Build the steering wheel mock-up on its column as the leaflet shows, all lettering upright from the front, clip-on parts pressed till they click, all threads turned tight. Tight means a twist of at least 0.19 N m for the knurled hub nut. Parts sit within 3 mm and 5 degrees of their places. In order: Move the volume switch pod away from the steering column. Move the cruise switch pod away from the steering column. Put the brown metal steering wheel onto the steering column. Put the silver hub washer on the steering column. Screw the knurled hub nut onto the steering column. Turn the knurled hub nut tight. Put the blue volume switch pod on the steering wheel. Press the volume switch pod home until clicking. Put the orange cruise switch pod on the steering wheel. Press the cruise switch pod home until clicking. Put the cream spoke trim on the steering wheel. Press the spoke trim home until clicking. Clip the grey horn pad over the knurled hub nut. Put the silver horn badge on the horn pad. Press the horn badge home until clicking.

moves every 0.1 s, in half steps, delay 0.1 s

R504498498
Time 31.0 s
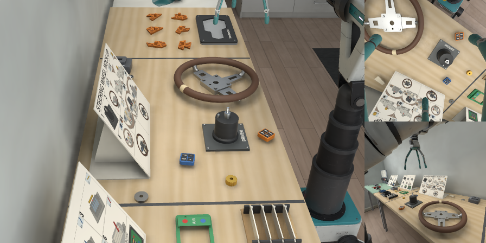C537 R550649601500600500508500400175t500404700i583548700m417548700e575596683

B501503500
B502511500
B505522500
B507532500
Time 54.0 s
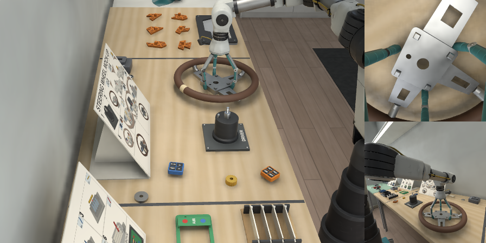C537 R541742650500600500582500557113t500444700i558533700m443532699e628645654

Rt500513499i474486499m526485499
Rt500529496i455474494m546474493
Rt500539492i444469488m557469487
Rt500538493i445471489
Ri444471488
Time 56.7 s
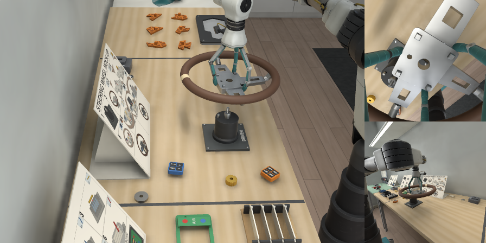C537 R546704586500600500598500519106t500448699i555531700m445530699e605635649

R490476390500520500500i444472488m556471488e415464460
R491500396500518500500e421478461
R495528412500514500500e431492463
R498546427e447500472
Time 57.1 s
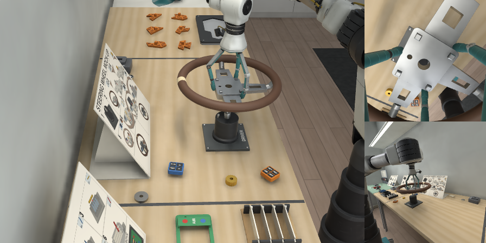C537 R544702569500600501600500508106t500448699i555532700m445530699e590630641

R502550448e464508479
R504544465e479508488
R505528480e494508499
R505514491e502510504
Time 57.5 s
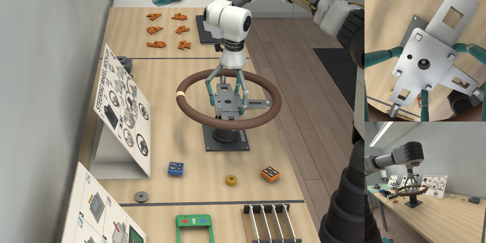C537 R544712561500600501600500505106t500448699i555532700m445530699e584631638

Re508506507
Rt500535494m557472487
hold
R502490497
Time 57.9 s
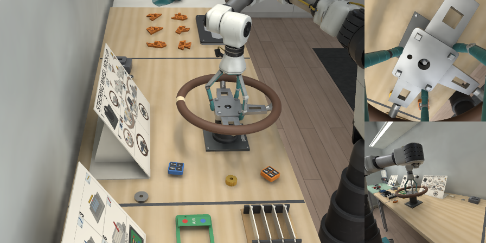C537 R544714560500600500600500505106t500448699i555532700m445531699e584631638

hold
hold
R504494498
R504500500
R504504500
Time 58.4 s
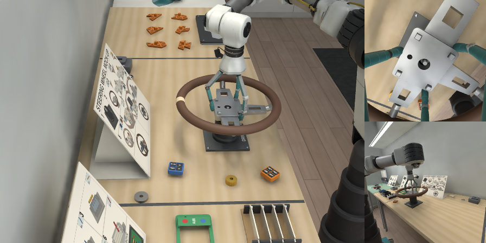C537 R544714560500600500600500505106t500448699i555532700m445531699e584632638

R504508500
R504508498
R502508497
R502508497i443473488
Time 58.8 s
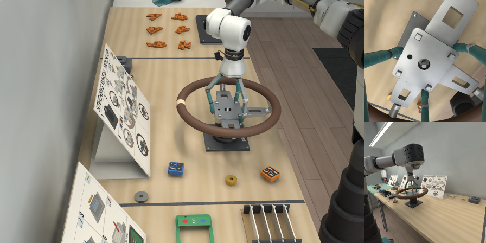C537 R544718560500600500600500505106t500448699i555532700m445531699e584633638

R504508498
R504504498
hold
hold
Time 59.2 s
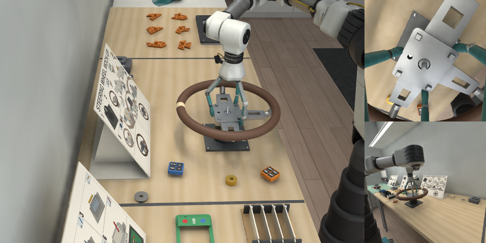C537 R544720560500600500600500505106t500448699i555532700m445531699e584634638

R504500498500500500500t500526497i456479494m544479494
Rt500509500i485493500m515493500
Rt500499500i501500500m499500500
Rt500499500i501501500m499501500
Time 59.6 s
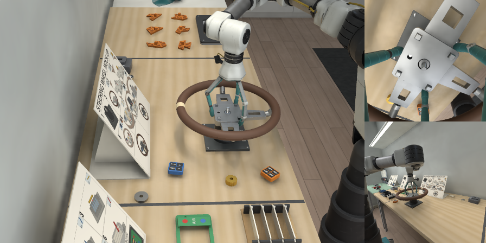C537 R544720560500600500600500505110t500446699i557533699m443532699e584634638

Rt500499500i501501500m499501500
Rt500499500i501501500m499501500
Rt500494500i504503500m496503500
Rt500482500i510506500m490506500
Rt500480500i512507500m488507500
Rt500487500i507504500m493504500
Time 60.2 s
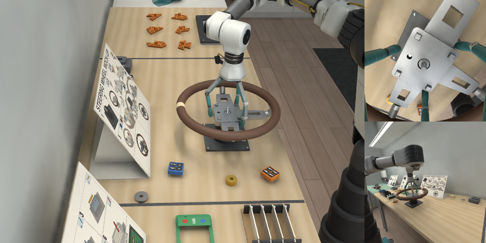C537 R544720560500600500600500505133t500432699i566538700m435537700e584634638

Rt500496500i501501500m499501500
Ri498499500m503499500
Ri497498500m504498500
Ri496498500
R501494498
R501478498
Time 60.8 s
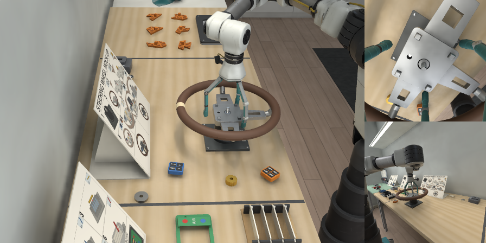C537 R544720560500600500600500505139t500424699i566538700m435538699e584634638

R501456498
R502430497e511478504
R504414498e515470506
R502418497
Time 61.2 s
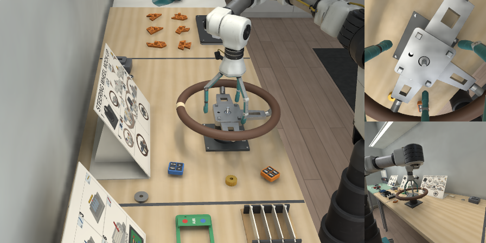C537 R544713560500600500600500505138t500424699i565538700m435538699e585631638

R504432498
R504458498
hold
R501490498
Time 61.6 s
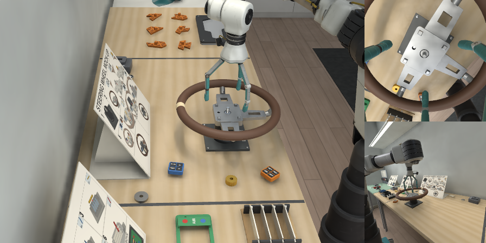C537 R544703560500600500600500505138t500424699i565538700m435538699e586628638

hold
hold
hold
R488498481t500507500i496497500m505497500
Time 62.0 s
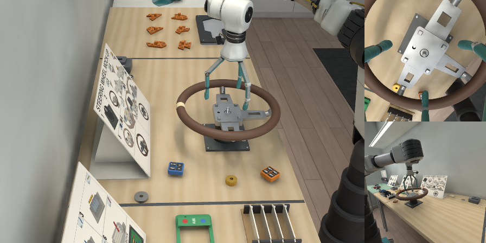C537 R544702560500600500600500505138t500424699i565538700m435538699e586628638

R471498462500498500500t500513500i491494500m510494500
R448498433500494500500t500513500i490494500m511494500
R426498411500494500500t500513500i490494500m511494500
R413498394500492500500t500513500i490494500m511494500
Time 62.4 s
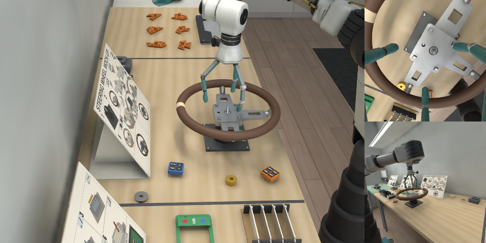C537 R537702552501600500600499508109t500440699i554531700m447531699e576626631

R403498384499492502500t500513500i490494500m511494500e401482395
R402498379499490502500t500513500i490494500m510494500
R400498378499492502500t500512500i490494500m510494500
R400500378499492502500t500512500i489494500m510494500
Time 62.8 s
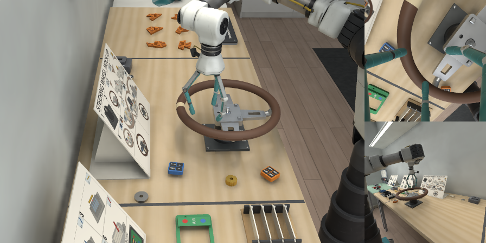C537 R520702533501600500599499513077t500458699i541523700m461523699e560623612

R398498377499492502500t500505500i489494500m509494500
R398498377500490504500t500504500i496498500m504497500
R400498378500490504500i496498500m503498500
R399500379500490504500t500509499i490494498m510495498
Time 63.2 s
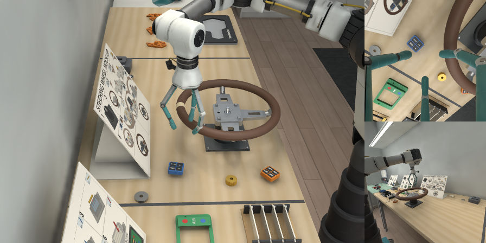C537 R503703513501600500598499518059t500465699i532519700m469518699e548624589

R401504380499492502500t500501500i498499500m502500500
R402516386499492502500t500498501
R408534391499492502500t500496501
R417560408
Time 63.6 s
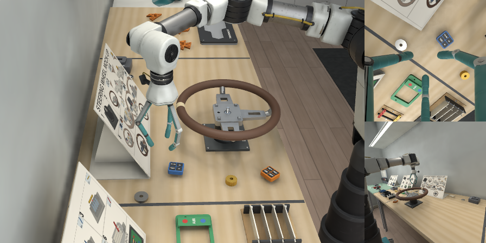C537 R487705495502600500597498522055t500466700i530517699m471517699e542629564

R429584427500494504500m499500500
R446602450
R461608471
R477596487
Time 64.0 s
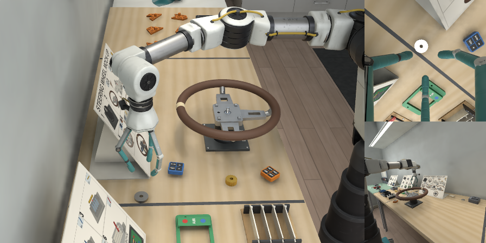C537 R477720484501600500597499525056t500466700i530517700m470517699e542640545

R487574495
R494544499
hold
R503506499
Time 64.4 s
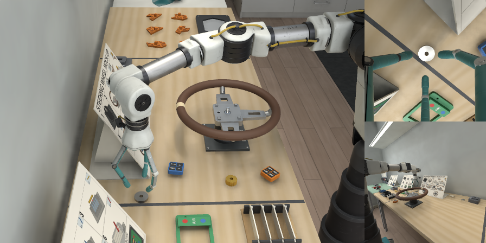C537 R475730484500600500597500525056t500466700i530517700m470517699e542646542

hold
hold
hold
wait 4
R506514501
